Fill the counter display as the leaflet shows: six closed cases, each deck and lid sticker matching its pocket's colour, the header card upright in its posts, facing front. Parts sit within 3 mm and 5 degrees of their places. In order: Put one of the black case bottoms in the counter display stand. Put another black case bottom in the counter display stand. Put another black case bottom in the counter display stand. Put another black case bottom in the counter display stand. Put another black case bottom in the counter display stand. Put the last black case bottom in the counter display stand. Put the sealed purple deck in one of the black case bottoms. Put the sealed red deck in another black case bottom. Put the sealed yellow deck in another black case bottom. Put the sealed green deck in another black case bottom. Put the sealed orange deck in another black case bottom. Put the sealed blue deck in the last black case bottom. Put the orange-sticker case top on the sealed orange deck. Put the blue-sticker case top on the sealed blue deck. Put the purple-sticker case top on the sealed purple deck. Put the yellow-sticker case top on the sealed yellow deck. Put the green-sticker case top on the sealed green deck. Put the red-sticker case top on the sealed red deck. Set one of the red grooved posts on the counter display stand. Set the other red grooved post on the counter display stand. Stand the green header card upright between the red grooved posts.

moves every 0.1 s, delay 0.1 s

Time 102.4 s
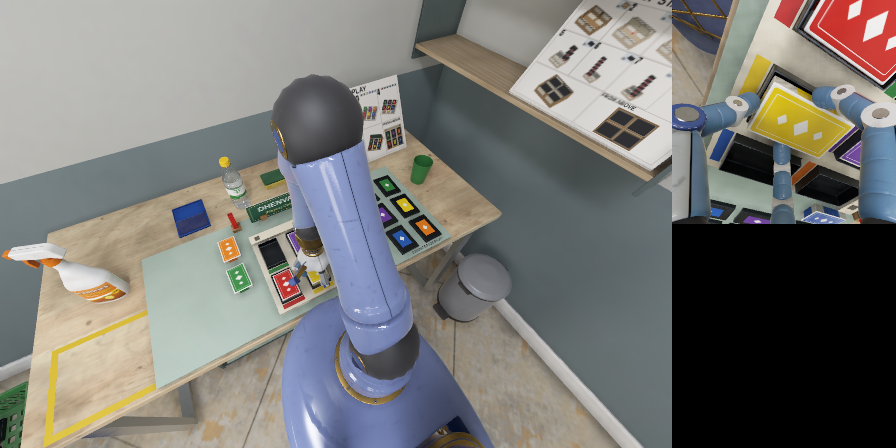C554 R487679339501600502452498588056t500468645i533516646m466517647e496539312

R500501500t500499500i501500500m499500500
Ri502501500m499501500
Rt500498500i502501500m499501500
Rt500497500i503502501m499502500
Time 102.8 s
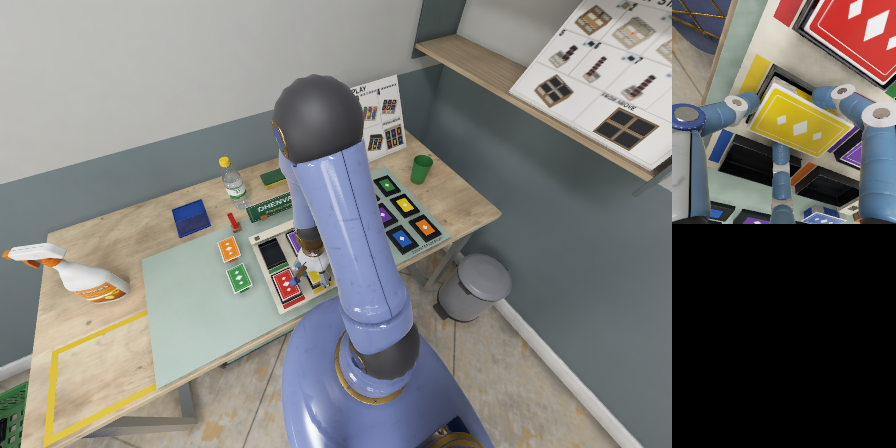C554 R487679339501600503452498588058t500467646i534516646m464517647e497539313

Rt500492500i506505500m496504499
Rt500490501i510508501m495505500
Rt500491501i510509501m497504500
Ri503503501m499502500
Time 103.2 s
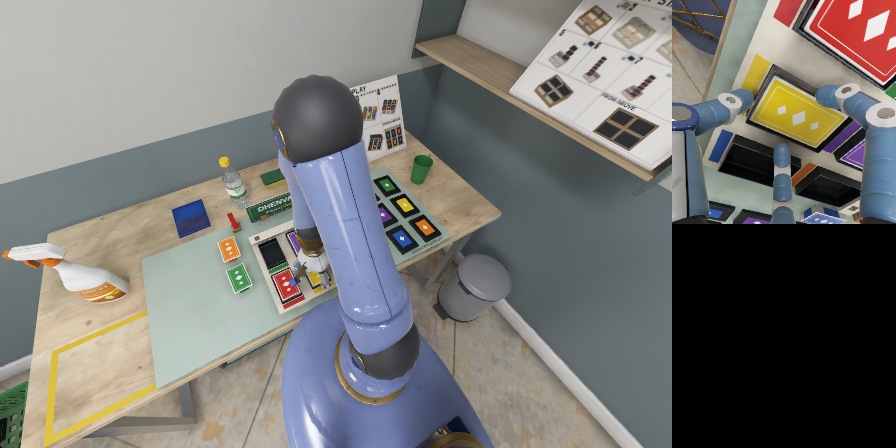C554 R487679339501600503452498588073t500458646i540522647m460521647e496540313

Ri499500500
Rt500499500i497498500
Rt500499500
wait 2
R499495500t500499500m500501500
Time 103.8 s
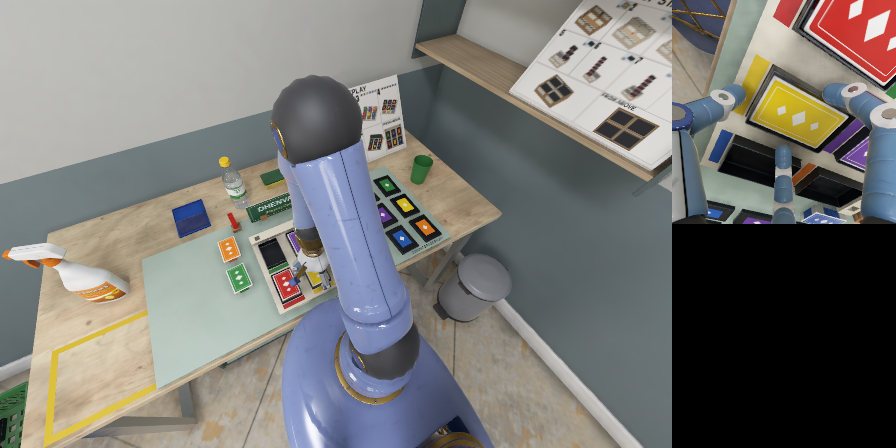C554 R487679339501600503452498588076t500454647i540523647m460523647e496540313

R496490499
R487492498
R476498498
R465500498499499500500
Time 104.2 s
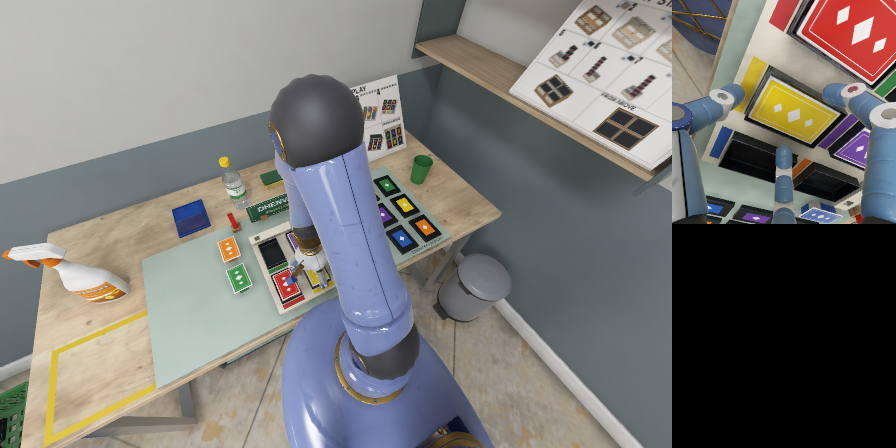C553 R483677338501600503452498588077t500454647i540523647m460523647e494539309

R458500496
R453500495500499501500
R452500496500498501500
R452500496
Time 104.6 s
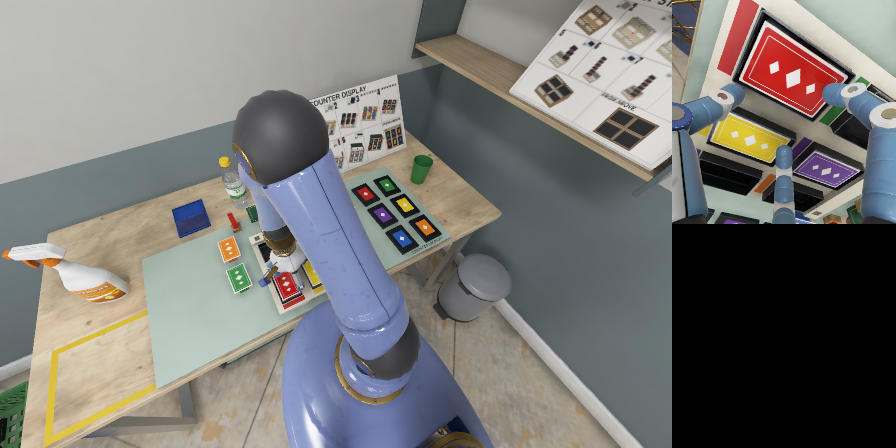C553 R461677337501600502450499587077t500453647i540523647m460523647e483542305

R453500495499499501500
R452500495499499501500e477512492
R454500496500499501500
R459500497500498501500
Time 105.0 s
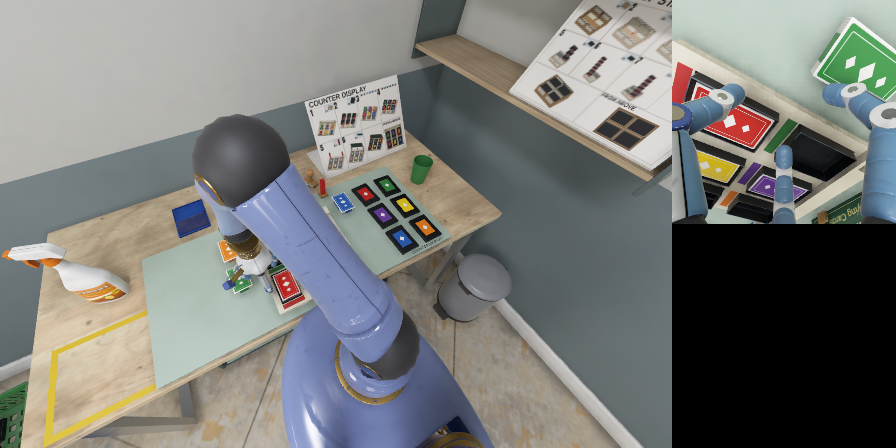C554 R440676334501600501449499586077t500453647i540523647m460523647e473547302

R468500497
R480503498
R489505499
R496504500
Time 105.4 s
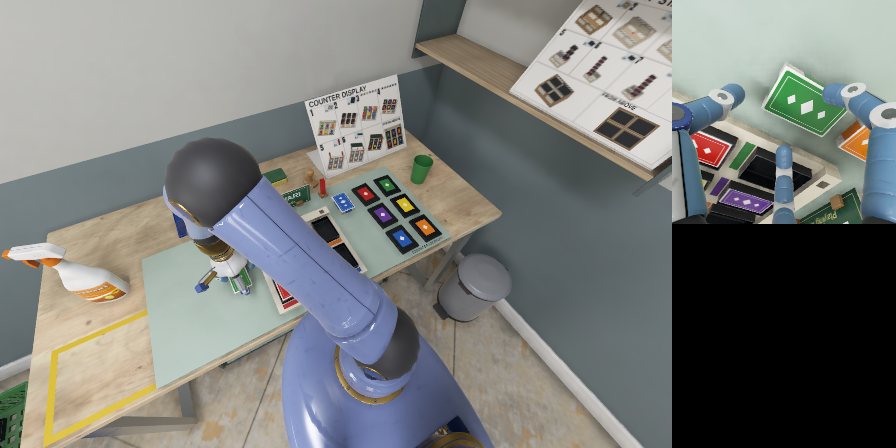C553 R430678333501600501448499585077t500453647i540523647m460523647e468551301

hold
R500500500
hold
R500501500
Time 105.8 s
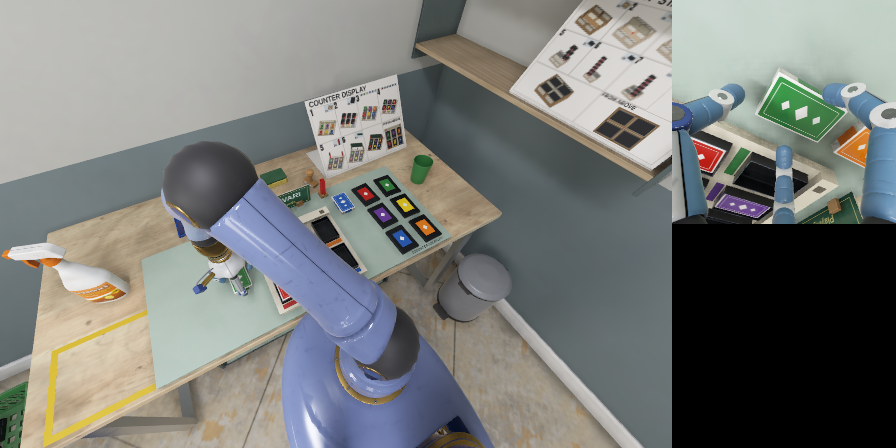C554 R429678333500600501448499585077t500453647i540523647m460523647e468551301

R500507500
R500514499
R500515499
R500511500500499501500
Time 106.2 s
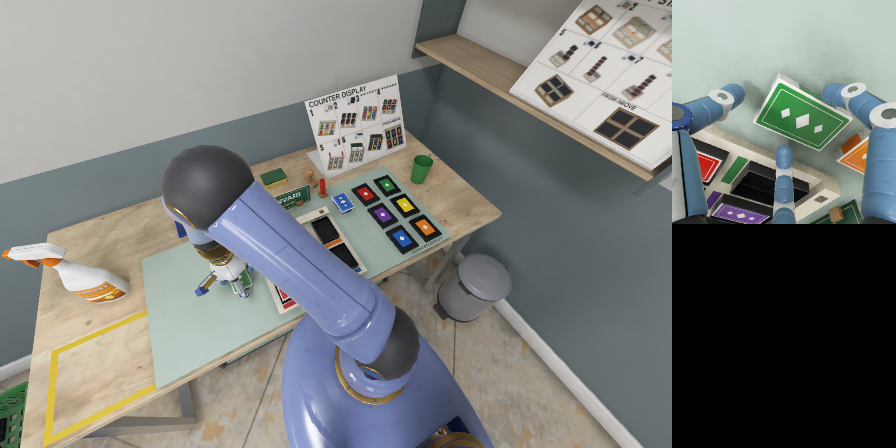C554 R429683333500600501448499585077t500453647i540523647m460523647e465554303

R500506500
R500502500500500500500
R500500500
Rt500503500i497499500m502498500
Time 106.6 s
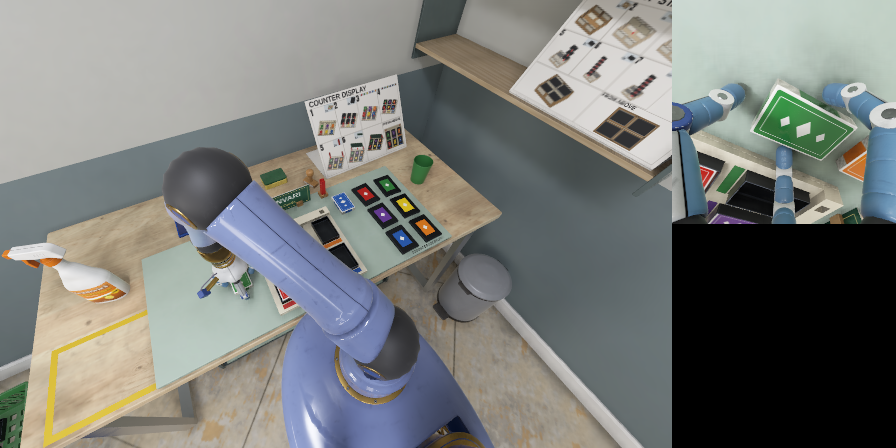C553 R429685333500600501447499585077t500454647i540523647m460523647e465555304

Rt500508500i492496500m507496500
Rt500512500i489494500m510494500
Rt500512500i489494500m511494500
Rt500500499i498499499m502499499
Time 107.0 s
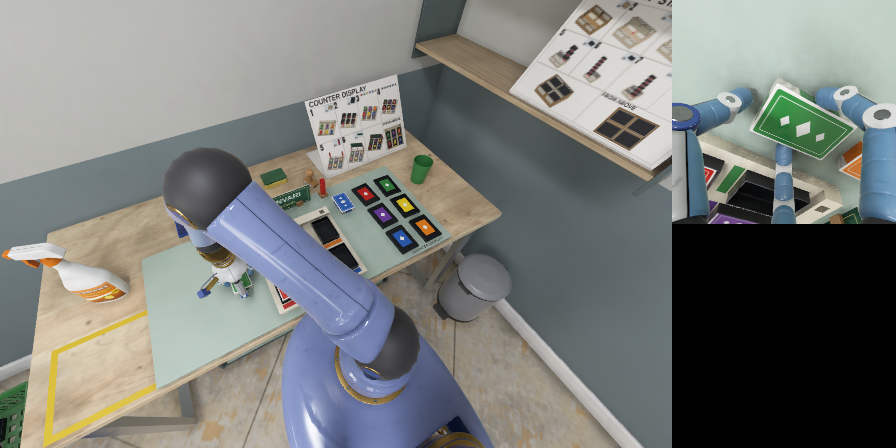C554 R429685333500600501447499585060t500465647i534519648m465519647e465555304

Rt500500499i494497498m506498498
Rt500500499i492497497m508497497
hold
hold
